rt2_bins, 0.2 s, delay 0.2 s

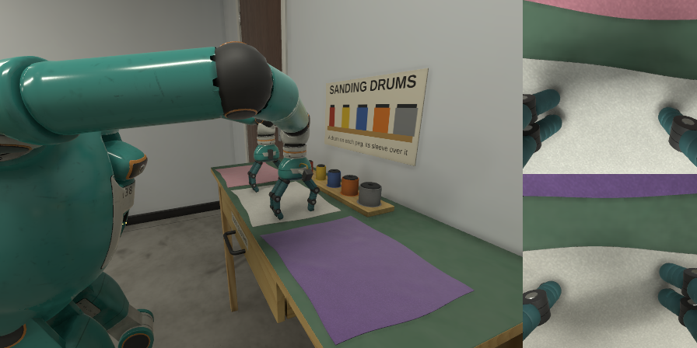R 555 -118 877, -1 0 -100, -100 0 1, 80, tips 0 -49 145, 12 48 147, -12 48 147. L 563 105 877, 1 -1 -100, 100 1 1, 80, tips 0 49 145, 12 -48 146, -12 -48 147. Base. Camera 276 -668 1160, 31 91 -28, 94 -33 -5

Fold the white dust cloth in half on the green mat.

0 128 128 127 128 128 128 137 128 139 128 128 119 128 128 118 128 128 128 128 128 128 128 139 128 117 128 128 139 128 128 138 128 128 128 128
